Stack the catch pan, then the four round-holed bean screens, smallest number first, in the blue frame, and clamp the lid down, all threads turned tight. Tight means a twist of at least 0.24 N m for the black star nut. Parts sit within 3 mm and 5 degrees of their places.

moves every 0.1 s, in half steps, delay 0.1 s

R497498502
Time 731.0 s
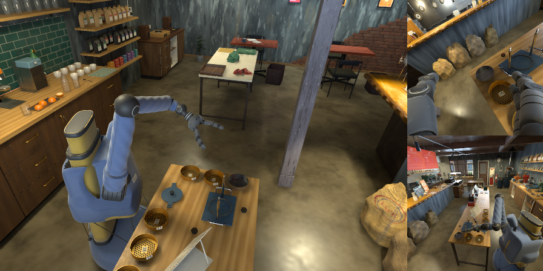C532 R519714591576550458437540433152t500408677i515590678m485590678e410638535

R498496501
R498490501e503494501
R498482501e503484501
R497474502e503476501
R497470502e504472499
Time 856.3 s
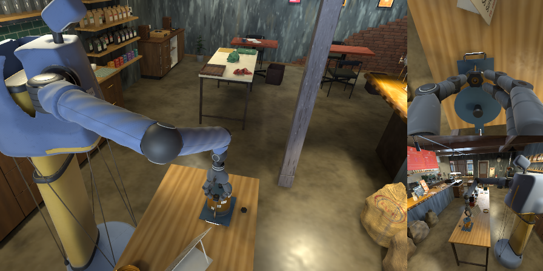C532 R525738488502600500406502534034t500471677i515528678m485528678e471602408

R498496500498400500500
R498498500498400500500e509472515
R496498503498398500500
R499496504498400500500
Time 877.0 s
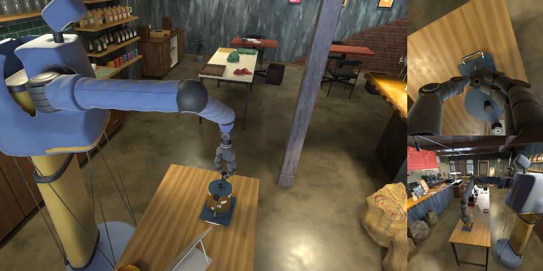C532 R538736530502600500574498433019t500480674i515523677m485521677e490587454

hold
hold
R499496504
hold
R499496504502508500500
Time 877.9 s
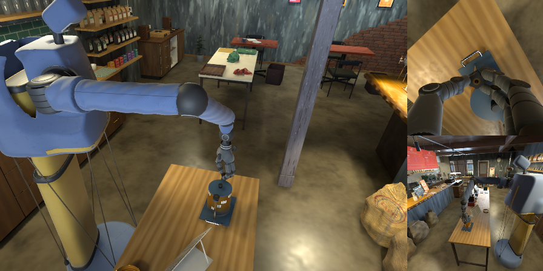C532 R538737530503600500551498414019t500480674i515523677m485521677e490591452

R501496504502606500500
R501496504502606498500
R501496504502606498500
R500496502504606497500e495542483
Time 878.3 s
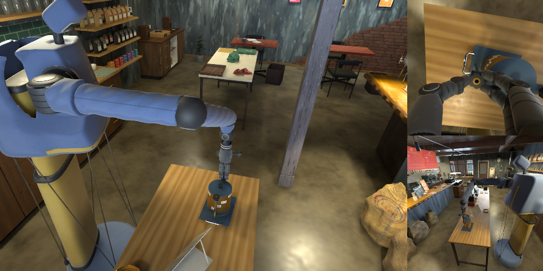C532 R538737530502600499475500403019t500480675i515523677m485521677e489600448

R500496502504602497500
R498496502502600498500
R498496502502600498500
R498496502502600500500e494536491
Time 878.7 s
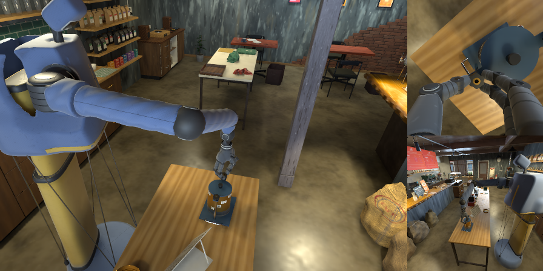C532 R539737530503600499415502447020t500479675i515523677m485521677e488608445

R498496502502600500500
R498496502502600498500
R496496503502600498500
R496496503502600498500e495530495
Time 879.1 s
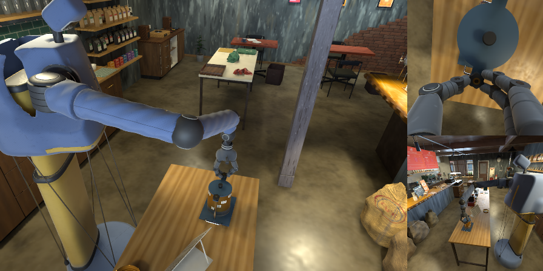C532 R539737530502600499402502518020t500479675i515523677m485520677e487616442

R496496503502600498500
R496496503500600498500
R496496503500600498500m500491497
R496496503502600498500
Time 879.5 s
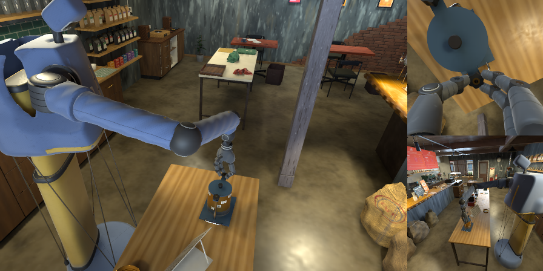C532 R538737529502600499448502585020t500479675i515522677m485520677e485624440

R496496503502600498500e493526495
R496496503502600500500
R497496505500600500500
R495496505500600498500
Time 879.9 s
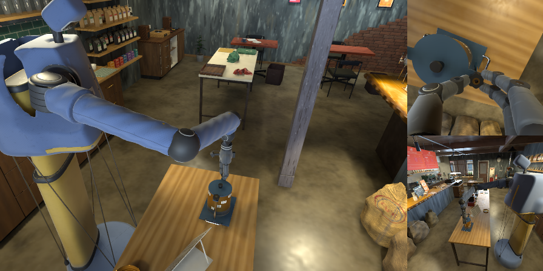C532 R538737529502600500510500600020t500479675i515522677m485520677e484628439

R495496505502600498500e494526499
R495496505502600498500
R495496505502600500500
R497496507502598500500
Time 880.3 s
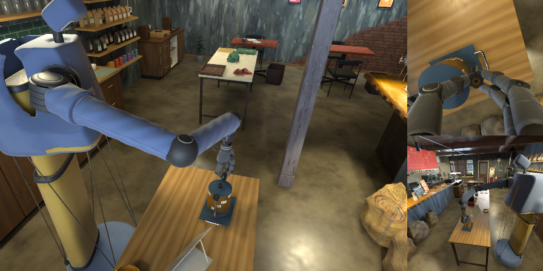C532 R538737529502600500575499566019t500479675i515522677m485520677e482633439

R497496507502592500500e499514506
R497496507500560500500
R497496507500524500500
hold
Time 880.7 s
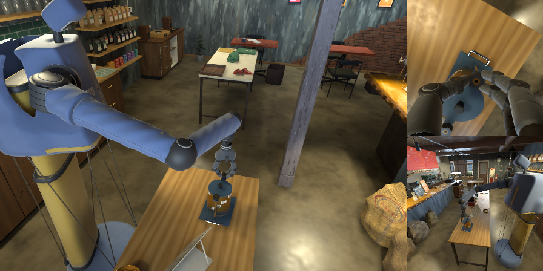C532 R537737529502600500599498511019t500479675i515522677m485520677e482636439

hold
R501496504t500513495i500489496m500493498e505490505
R503496506500498500500t500505498i500496498m500497499e507482507
R503496506500496500500t500499500i500501500m500501500e507480505
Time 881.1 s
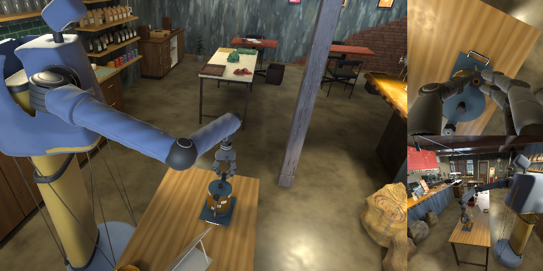C532 R537737530502600500600498508020t500478675i515522677m485520677e482636439

R501496506500488498500t500499500i500502500m500502500e507478503
R501496506500456498500t500498500i500504500m500504500
R499498504500420500500m500504500
R498498502500408500500t500500499e502494500
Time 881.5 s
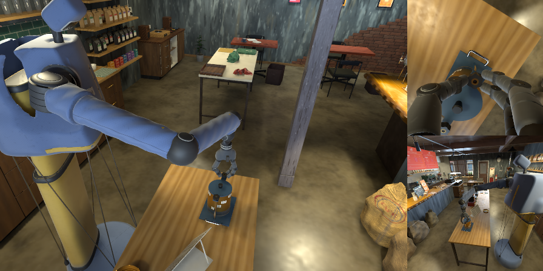C532 R538737530502600500595498530027t500474676i515524677m485523677e484630440

R498496498500410500500
R498496498498408500500
R500496500498404500500
R498496502500400500500t500503499
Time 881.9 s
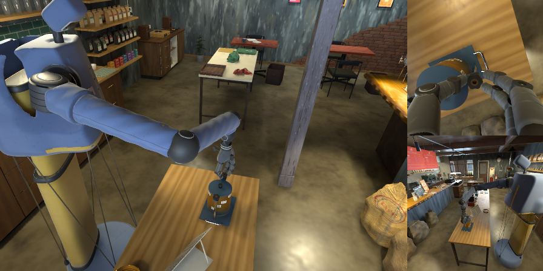C532 R538737530502600500562499578030t500472675i515526677m485525677e484628440

R500494502500400500500e507472505
R500496502498400500500
R499496504498400500500t500504499
R498496502500400500500
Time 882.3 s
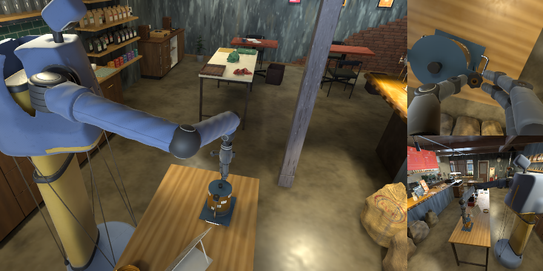C532 R538738530501600500494500600030t500473675i515526677m485525677e485623440

R496496503500398500500e507468507
R498496502500398500500t500504499
R499494504500400500500
R496496503498400500500t500504499
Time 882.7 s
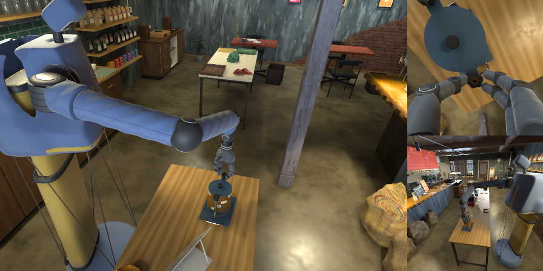C532 R538738530501600501422501562029t500474675i515526677m485525677e487615442

R496496503498400500500
R496496503500400500500e509466517
R496496503500400500500
R494496503500398500500
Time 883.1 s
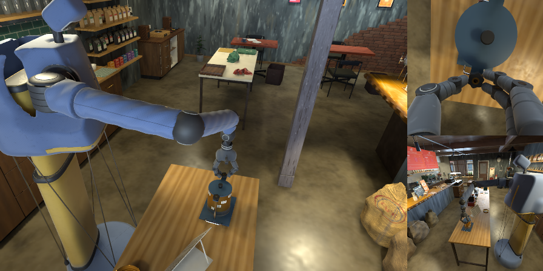C532 R538737530501600500400501493028t500475675i515526677m485525677e488607445

R496496503498396500500
R496496503498396500500e508466523
R496496501498396500500t500502500
R496496501500396500500
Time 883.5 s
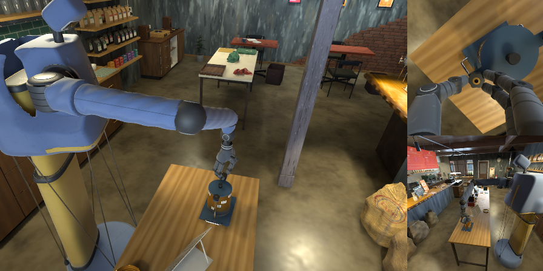C532 R538737530501600500426501432028t500475675i515526677m485525677e489602447

R498496500500396502500e505464519
R498498500500396502500t500499500
R498498502498398500500
R496498501498396500500t500499500
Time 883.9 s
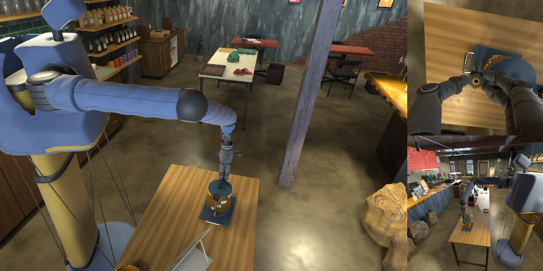C532 R538738530501600500505500400027t500475675i515526677m485525677e490591453

R498494500500398500500e501460530
R498496500500428500500
R496496501500468500500
Rt500499500m500501500
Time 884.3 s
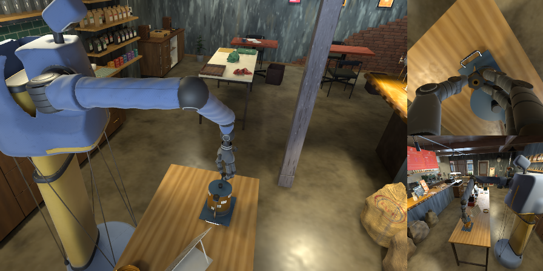C532 R538738530502600499559499419028t500475675i515526677m485525677e491585457

Rt500498501i500501501m500502501
Rt500497501i500502501
Rt500497501m500502501
hold
R499498504
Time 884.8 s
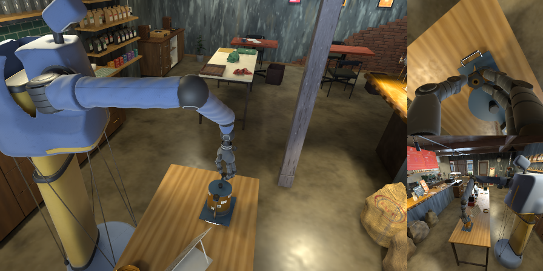C532 R538737530501600500562499421033t500472676i515527678m485527678e491585457

Rm500501500
hold
hold
R496498501t500504500i500496500m500495500
R496498499500502500500
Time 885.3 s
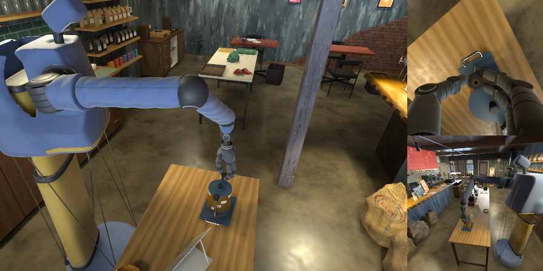C532 R538737530501600500562499421034t500471676i515528678m485528678e491585458

Rt500504500i500495500m500495500
R498498500500510500500t500504500i500496500m500495500
R498498502500546498500t500504500i500496500
R498498502500584498500t500507498i500495498m500494498
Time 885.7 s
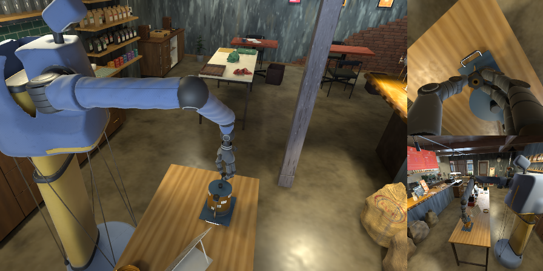C532 R538738530502600500549499413024t500476677i515522678m485522678e490587456

R498498500500602500500t500514494i500490496m500490496
R498498500502604500500t500516493i500488495m500488495
R498496502500604498500t500515494i500489496m500491496
R496496501500604498500t500516494i500487496m500489497
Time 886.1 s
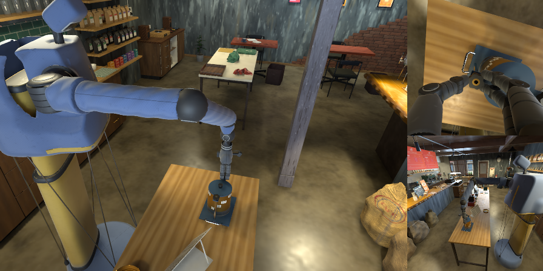C532 R538738530501600500485500401020t500477676i515521677m485519677e490594451

R496496503500604498500t500517494e498538488
R496496503500606498500
R496496503500604498500
R496496503502600500500t500515494i500488496m500491497
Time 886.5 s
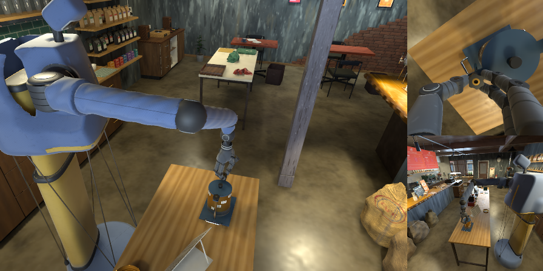C532 R538738530502600499420501441020t500477676i515521678m485519677e489602447

R494496503502600500500t500514494i500489496m500492497e496536490
R494496503500600498500t500514495i500490497m500493498
R495496505500600498500t500513495i500491497m500494498
R495496505500600500500
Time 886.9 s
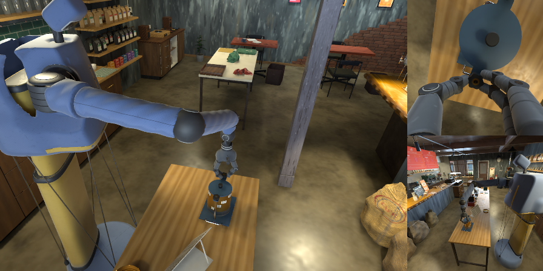C532 R538738530501600499401502511020t500477676i515521677m485518677e488609444

R495496505502600500500
R497496505502600498500e495532495
R497496505500600498500
R495496507500598500500
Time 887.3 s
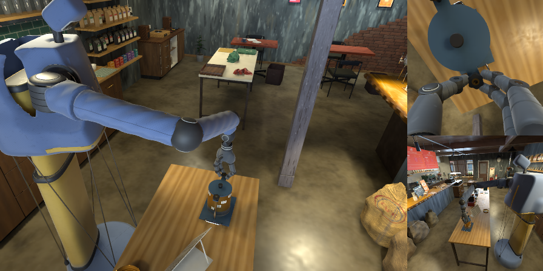C532 R538738529501600500442501581020t500476676i515521677m485519677e486618442

R497496507500598500500
R497496507500600498500
R497496507500600498500e493526497
R497496507502600498500
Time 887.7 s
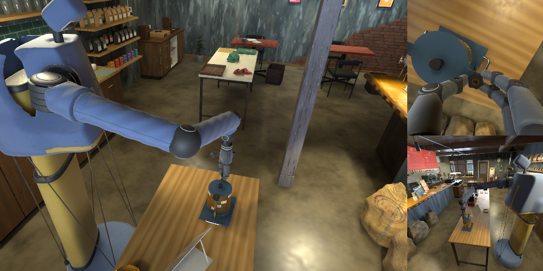C532 R538738529501600499503501600020t500476676i515521677m485518677e485624441

R497496507502600498500
R499496506500600500500
R499496506500600500500e497522505
R499494506502600498500
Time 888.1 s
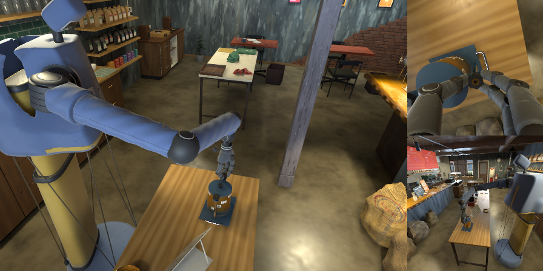C532 R538738529501600500576500564020t500476676i515521677m485519677e483631440

R499494506502600498500
R499496506500596498500
R499496506500562500500
hold
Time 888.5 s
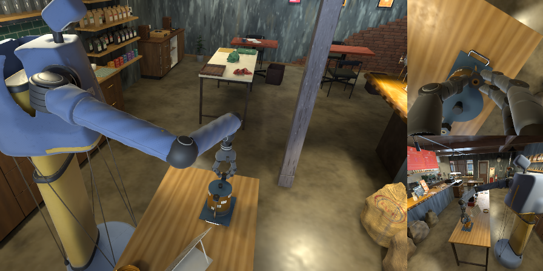C532 R538738530501600499600499509020t500476676i515521677m485519677e482635440

hold
R499494504500500498500
hold
hold
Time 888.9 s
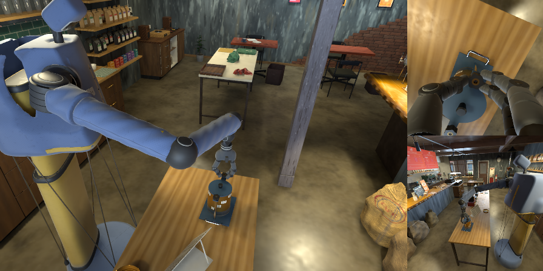C532 R538738530501600500600499504020t500477676i515521677m485519677e482636440

Rt500512496i500493498m500495499e505484503
R501492506500496500500t500504498i500497499m500498499
Rt500499500i500501500m500501500e507476505
R501492504500490500500t500498500i500502500m500502500
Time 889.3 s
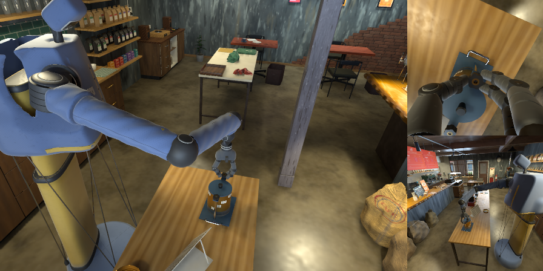C532 R538738530501600499600499505022t500476676i515521678m485519678e483633440

R499492504500456500500t500498500i500503500m500504500e506474501
R497494505500420500500t500497500i500505500m500504500e506474501
R498496502500402500500m500504500
R496498501498398502500
